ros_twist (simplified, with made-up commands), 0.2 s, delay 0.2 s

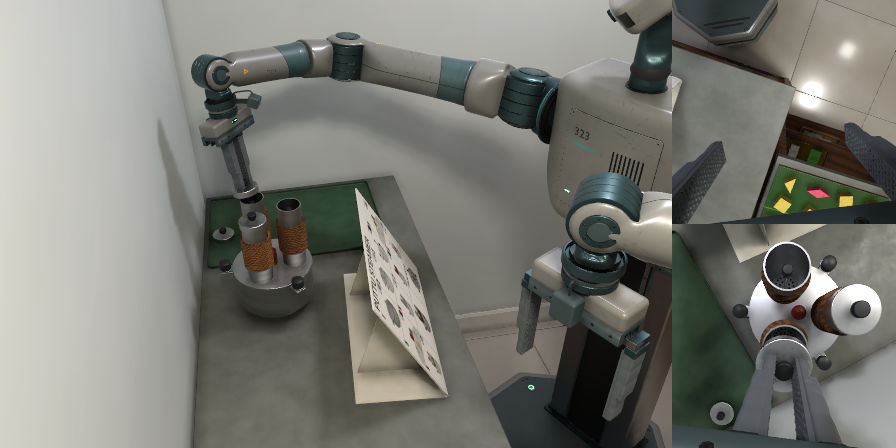R 591 -600 316, -5 13 -99, 90 43 1, 18. L 548 250 399, 0 0 -100, 0 100 0, 128. Base. Camera 1088 548 1050, -44 -69 -58, -82 57 -5

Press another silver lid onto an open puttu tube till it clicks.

right_twist: {linear: {x: -0.007, y: 0.019, z: -0.015}, angular: {x: 0.00, y: 0.00, z: 0.00}}
right_gripper: {position: 0.000}
left_twist: {linear: {x: 0.000, y: 0.000, z: 0.000}, angular: {x: 0.00, y: 0.00, z: 0.00}}
left_gripper: {position: 0.128}
cmd_vel: {linear: {x: 0.000, y: 0.000}, angular: {z: 0.00}}
